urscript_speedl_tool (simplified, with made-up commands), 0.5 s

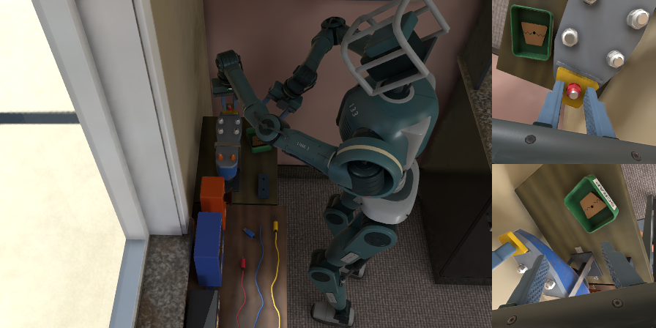R 73 1345 1221, -50 87 2, 83 49 -27, 67. L -67 1343 1256, 0 100 1, -99 0 -16, 26. Base. Camera 1529, -1 80 60, 100 1 0

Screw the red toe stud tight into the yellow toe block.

right: speedl(in_tool([0.000, 0.000, 0.000, 0.00, 0.00, 0.00]), a=5)
right: rq_move(100)
left: speedl(in_tool([0.000, 0.000, 0.000, 0.00, 0.00, -0.01]), a=5)
left: rq_move(254)
set_base([0.000, 0.000, 0.000])
